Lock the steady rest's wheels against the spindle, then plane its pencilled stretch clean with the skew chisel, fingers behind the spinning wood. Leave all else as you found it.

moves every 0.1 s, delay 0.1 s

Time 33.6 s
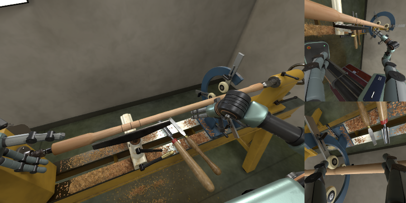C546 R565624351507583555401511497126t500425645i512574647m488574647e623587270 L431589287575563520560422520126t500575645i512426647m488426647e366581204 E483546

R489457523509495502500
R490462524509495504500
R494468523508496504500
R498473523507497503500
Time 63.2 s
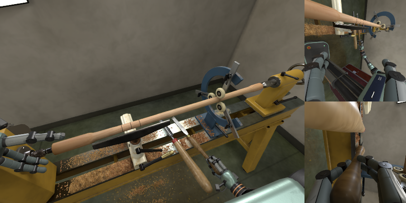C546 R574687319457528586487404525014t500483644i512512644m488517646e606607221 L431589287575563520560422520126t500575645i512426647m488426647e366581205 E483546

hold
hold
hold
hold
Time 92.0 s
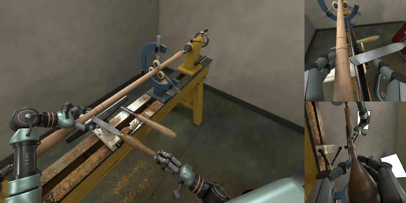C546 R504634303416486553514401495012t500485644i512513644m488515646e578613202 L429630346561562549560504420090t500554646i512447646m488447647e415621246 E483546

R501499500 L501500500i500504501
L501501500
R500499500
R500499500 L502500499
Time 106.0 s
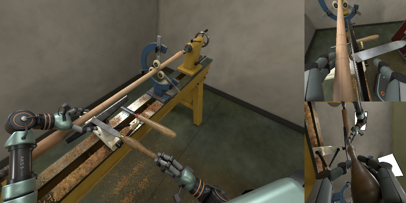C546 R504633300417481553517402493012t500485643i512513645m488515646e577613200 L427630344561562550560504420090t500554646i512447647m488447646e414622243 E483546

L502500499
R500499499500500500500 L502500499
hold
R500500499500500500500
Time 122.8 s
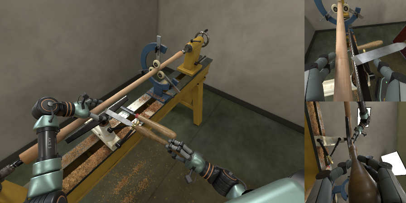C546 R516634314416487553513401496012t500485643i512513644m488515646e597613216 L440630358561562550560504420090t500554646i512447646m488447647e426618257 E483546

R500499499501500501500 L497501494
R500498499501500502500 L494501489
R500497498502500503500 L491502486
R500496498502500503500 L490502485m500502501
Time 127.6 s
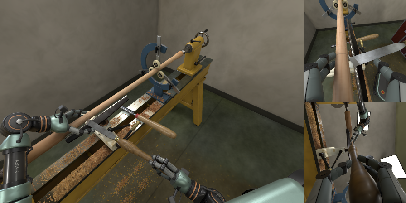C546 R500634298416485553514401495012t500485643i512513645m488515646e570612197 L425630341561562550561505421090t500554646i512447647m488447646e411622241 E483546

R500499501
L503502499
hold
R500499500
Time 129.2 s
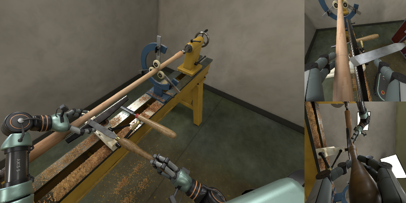C546 R501634299416485553514401495012t500485643i512513645m488515646e572612198 L426630342561562550561505421090t500555646i512447647m488447646e412622242 E483546

hold
L502501499
L503501499
R500499500 Lm500505501
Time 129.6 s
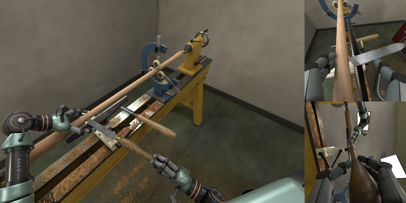C546 R501634299416485553514401495012t500485643i512513645m488515646e572612198 L426630342561562550561505421090t500554645i512447647m488447646e412622242 E483546

L502502499
R500499500
hold
R501499501 L502502499t500499500
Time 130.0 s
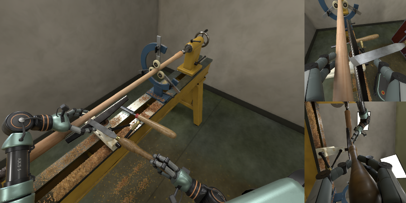C546 R501634299416485553514401495012t500485643i512513645m488515646e572613198 L426630342561562550561505421090t500554645i512447647m488447647e412622242 E483546

hold
hold
hold
hold
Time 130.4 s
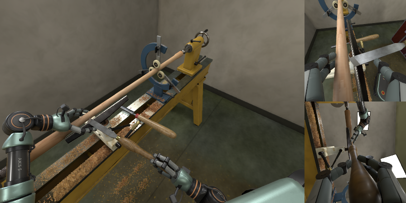C546 R501634299416485553514401495012t500485643i512513645m488515646e573613198 L426630342561562550561505421090t500554645i512447647m488447647e413622242 E483546

L502502499
R500499500 Lm500504500
hold
R501499500
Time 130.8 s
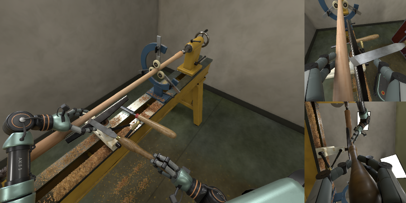C546 R501634299416485553514401495012t500485643i512513645m488515646e573613199 L426630343561562550561505421089t500554645i512447647m488448647e413622243 E483546

L503501499i500504500
hold
R500499500
hold
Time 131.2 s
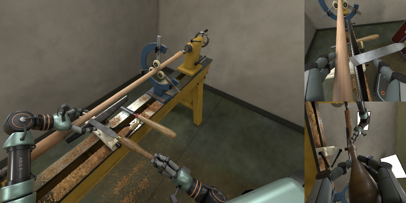C546 R501634300416485553514401495012t500485643i512513645m488515646e573613199 L427630343561562550561505421089t500554645i512447646m488447647e413622243 E483546

R500499500 L502502499
R501499500 L502502499t500501500
hold
hold
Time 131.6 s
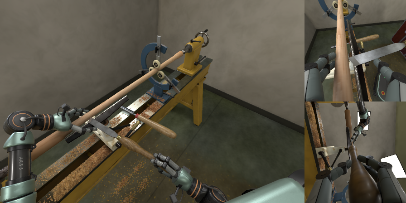C546 R502634300416485553514401495012t500485643i512513644m488515646e573613199 L427630343561562550561505421089t500554645i512447646m488447646e413622243 E483546

R502499499 L502501499
R503499499 L503501499
R502499498500500499500 Li500504501m500503501
hold
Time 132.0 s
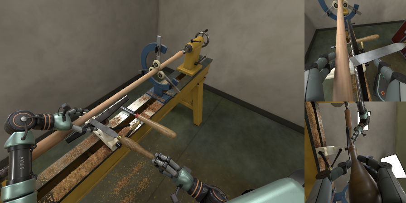C546 R502634300416486553513401495012t500485643i512513645m488515646e575612199 L427630343561562550561504421090t500555645i512447646m488447647e414622243 E483546

R501499499 Lt500499500
Lm500503500
hold
hold
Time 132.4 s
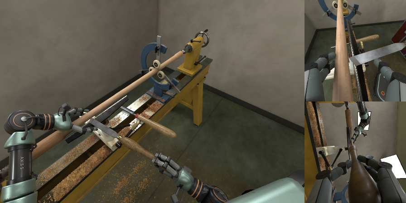C546 R502634300416486553513401495012t500485643i512513644m488515646e575612199 L427630343561562550561505421090t500554645i512447647m488447647e414622243 E483546

R503499502 L503501501
R505499504 L505501502i500505501
R504499504 L505501502
R501499502
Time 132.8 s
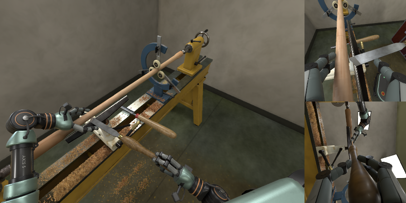C546 R503634301416486553513401495012t500485643i512513644m488515646e577613200 L428630344561562550561504421090t500554645i512447647m488447647e415622244 E483546

R499499501
L502501498
R499499500
hold
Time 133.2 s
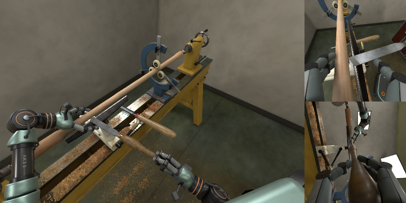C546 R503634302416486553513401495012t500485643i512513644m488515646e577613201 L428630344561562550561505421090t500554645i512447647m488447647e415622244 E483546

L502502499m500504500
hold
R500499500 L502502499
hold
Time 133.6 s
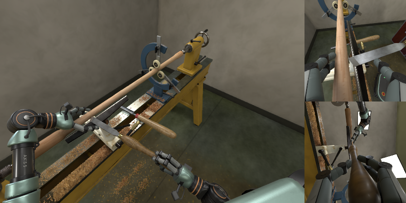C546 R503634302416486553513401495012t500485643i512513644m488515646e576613201 L428630345561562550561505421090t500554645i512447647m488447646e415622244 E483546

R500499500 L502501499
Li500506500m500504501
R501498500
L502502499
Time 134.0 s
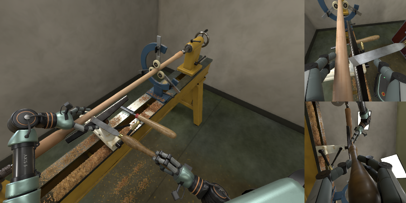C546 R503634302416486553513401495012t500485643i512513644m488515646e577613201 L429630345561562550561505421090t500554645i512447647m488447646e415622245 E483546

R500499500
L502502499
R501499500 Li500504501
L502502499
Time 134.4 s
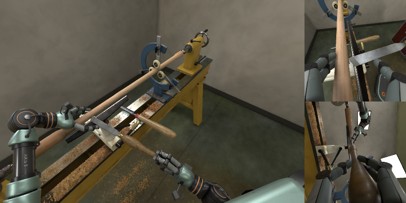C546 R503634302416486553513401495012t500485643i512513644m488515646e577613201 L429630345561562550561505421090t500554645i512448646m488447647e415622245 E483546

hold
R500499500
R500499500
L502502499
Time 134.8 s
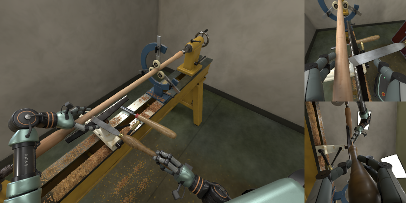C546 R503634302416486553513401495012t500485643i512513644m488515646e577613201 L429630345561562550561505421090t500554645i512447646m488447647e416622245 E483546

L502502499m500505500
R501499500
hold
hold
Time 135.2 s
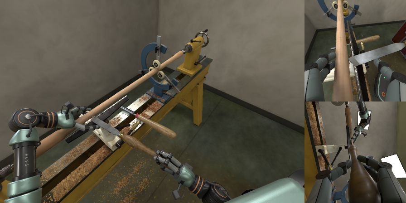C546 R504634303416486553513401495012t500485643i512513644m488515646e578613202 L429630345561562550561505421090t500554645i512447646m488447647e416622245 E483546

L502501499
R500499500
Lm500504500
R501500500
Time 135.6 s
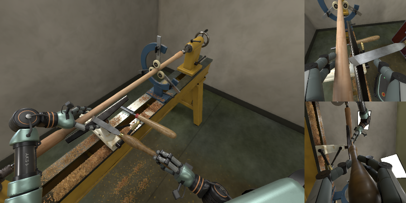C546 R504634303416486553513401495012t500485643i512513644m488515646e578613202 L429630346561562550561505421089t500554645i512447647m488447646e416622246 E483546

L502502499
Li500504501
hold
R500499500 L502501498
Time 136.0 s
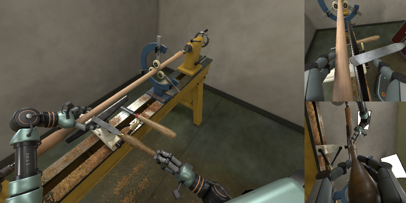C546 R504634303416486553513401495012t500485643i512513644m488515646e578614202 L429630346561562550561505421090t500554645i512447647m488448646e416621246 E483546

R501499500 Lm500503501
hold
hold
L502501499
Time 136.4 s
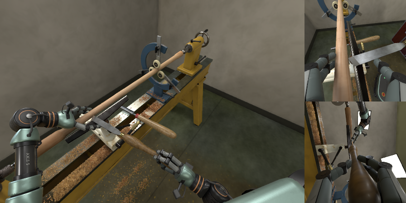C546 R504634303416486553513401495012t500485643i512513644m488515646e579614202 L430630346561562550561505421090t500554645i512447647m488447647e416622246 E483546

R501499500
hold
hold
L502501499
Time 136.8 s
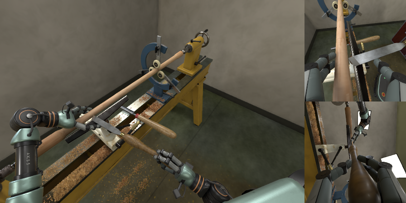C546 R504634303416486553513401495012t500485643i512513644m488515646e579614203 L430630346561562550561505421090t500554645i512447647m488447647e417621246 E483546

hold
R501499500 Li500505500
L502501499
hold
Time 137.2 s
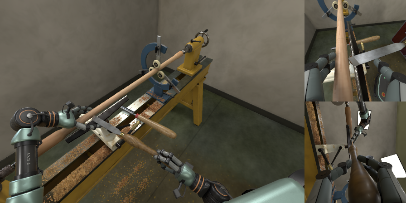C546 R505634303416486553513401495012t500485643i512513644m488515646e579614203 L430630346561562550561505421090t500554645i512447647m488447647e417621246 E483546

Lm500503500
L502502499i500504501
R501499500
hold
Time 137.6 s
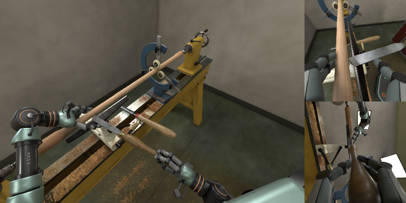C546 R505634304416486553513401495012t500485643i512513644m488515646e580614203 L430630347561562550561505421089t500554645i512447646m488447647e417621246 E483546

R502499499 L503501499i500504501
R503499498 L503501499
hold
Lm500502500
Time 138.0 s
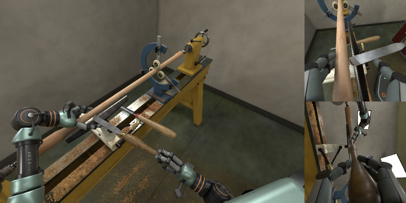C546 R505634303416486553513401495012t500485643i512513644m488515646e581613203 L430630347561562550561505421090t500554645i512447647m488447647e417621246 E483546

hold
hold
hold
R503499502 L504501501
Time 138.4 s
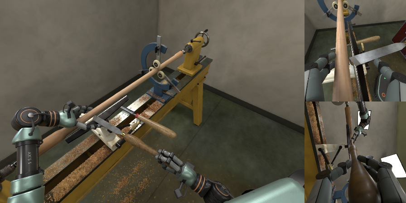C546 R505634303416486553513401495012t500485643i512513644m488515646e581613203 L430630347561562550561505421090t500554645i512447647m488447646e417621247 E483546

R505499504 L507501503
R504499504 L506501503
R501499503 L504502501
hold
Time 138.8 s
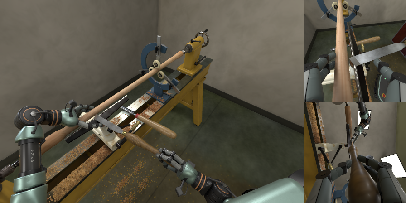C546 R507634305416486553513401495012t500485643i512513644m488515646e583614205 L432630348561562550561505421090t500554645i512447647m488447646e418621248 E483546

R498499500
R499499500 Lm500503501
hold
L502502499
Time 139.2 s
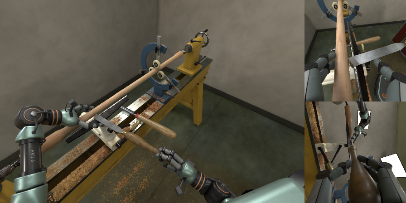C546 R506634305416486553513401495012t500485643i512513644m488515646e582614205 L432630348561562550561505421090t500554645i512446647m488446647e419621248 E483546

Li500506500
R500499500 L502501499m500504500
R500499500
hold
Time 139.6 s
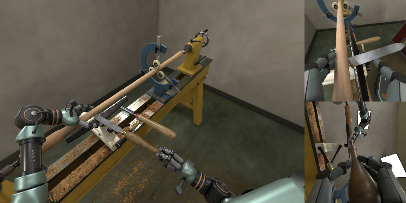C546 R506634306416486553513401495012t500485643i512513644m488515646e582614205 L432630349560562550561505421090t500554645i512447646m488446647e419621248 E483546

R500499500 L502502499
L502503499i500504501
R500499500
R501499500
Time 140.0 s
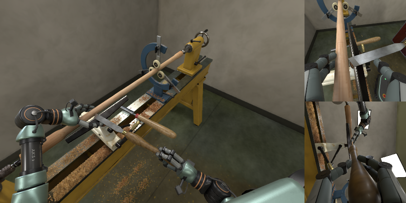C546 R506634306416486553513401495012t500485643i512513644m488515646e582614206 L432630349560562550561505421090t500554645i512448646m488446646e419621249 E483546

Li500504501m500505500
L502502499
hold
Lm500504501
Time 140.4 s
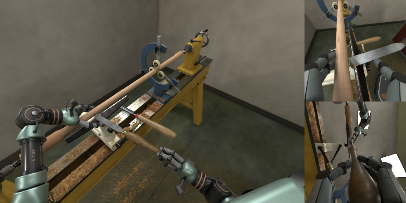C546 R507634306416486553513401495012t500485643i512513644m488515646e583614206 L432630349561562550561505421090t500554645i512447646m488447646e419621249 E483546

R500499500
R501499500
L502501499i500505501
hold
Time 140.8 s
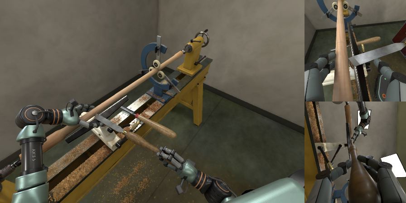C546 R507634306416486553513401495012t500485643i512513644m488515646e583614206 L432630349561562550561505421090t500554645i512447646m488447647e419621249 E483546

hold
R501499500
L502501499
L503502499m500503500
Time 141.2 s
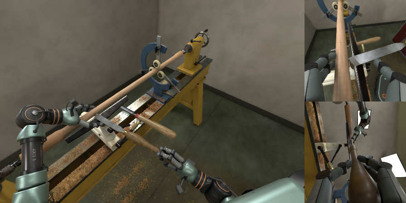C546 R507634306416486553513401495012t500485643i512513644m488515646e584614206 L432630349561562550561505421090t500554645i512447647m488447647e419621249 E483546

hold
hold
hold
R501499500
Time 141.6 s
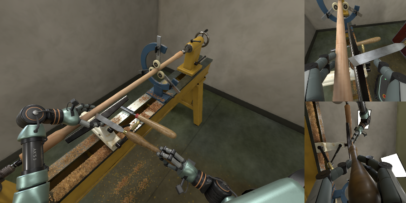C546 R507634306416486553513401495012t500485643i512513644m488515646e584614206 L433630349561562550561505421090t500554645i512447647m488447647e420621249 E483546

L502502499
hold
hold
Lm500504501
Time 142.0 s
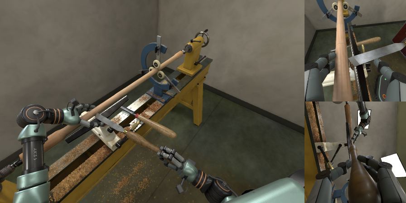C546 R507634307416486553513401495012t500485643i512513644m488515646e584614206 L433630350561562550561505421090t500554645i512447647m488447647e420621249 E483546

hold
R501499500 L502502498
hold
L502502499m500505500
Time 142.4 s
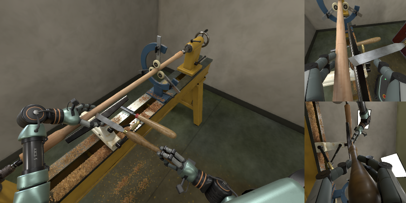C546 R508634307416486553513401495012t500485643i512513644m488515646e584614207 L433630350561562550561505421090t500554645i512447647m488446647e420621249 E483546

hold
hold
hold
R501499500
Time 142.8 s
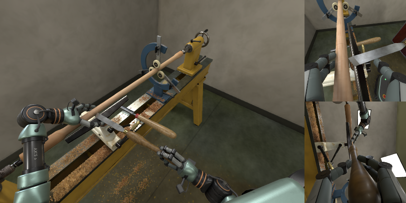C546 R508634307416486553513401495012t500485643i512513644m488515646e584614207 L433630350561562550561505421090t500554645i512447647m488447647e420621249 E483546

hold
L502502499
hold
R501499499
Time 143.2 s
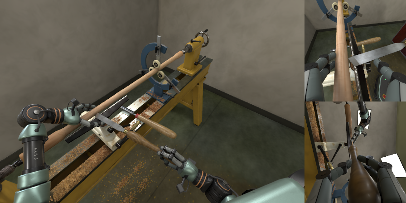C546 R508634307416486553513401495012t500485643i512513644m488515646e585614207 L433630350561562550561505421090t500554645i512447647m488447647e420621249 E483546

L502501498
hold
R501499500 L503502499m500504500
hold
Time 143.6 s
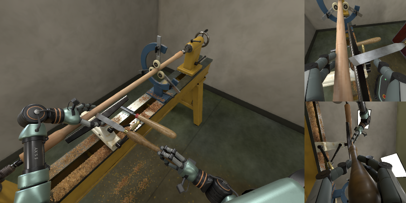C546 R508634307416486553513401495012t500485643i512513644m488515646e585614207 L433630350560562550561505421090t500554645i512447647m488447647e420621250 E483546

hold
Li500504500
R501499499
R502499499 L502502499
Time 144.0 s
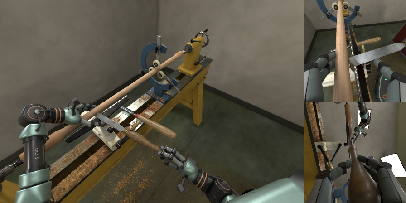C546 R508634307416486553513401495012t500485643i512513644m488515646e585614207 L434630350560562550561505421090t500554645i512447647m488447646e421621250 E483546

R502499499
R502499499
L502501498
hold
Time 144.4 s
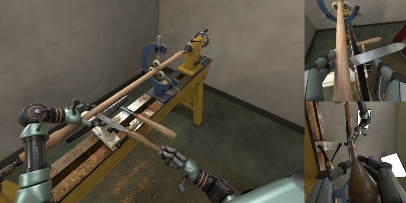C546 R509634307416486553513401495012t500485643i512513644m488515646e586614207 L434630350561562550561505421090t500554645i512447646m488447646e421621250 E483546

Li500505501m500504501
hold
R501499500 L503501499
R503499503 L505501502
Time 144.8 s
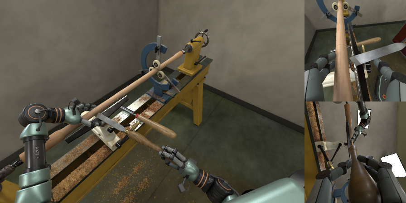C546 R509634307416486553513401495012t500485643i512513644m488515646e586614207 L434630350561562550561505421090t500554645i512447646m488447647e421621250 E483546

R504499505 L506502503
R502499504
R500500502 L503502499
R499499500
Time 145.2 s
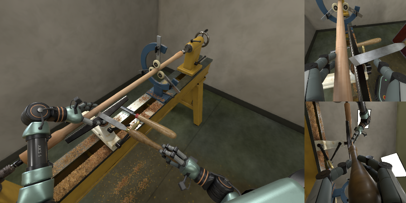C546 R510634309416486553513401495012t500485643i512513644m488515646e588614209 L435630352561562550561505421090t500554645i512447646m488447647e422620251 E483546

R499499500 L501502498
hold
R500499500
L502502499i500504501m500505500
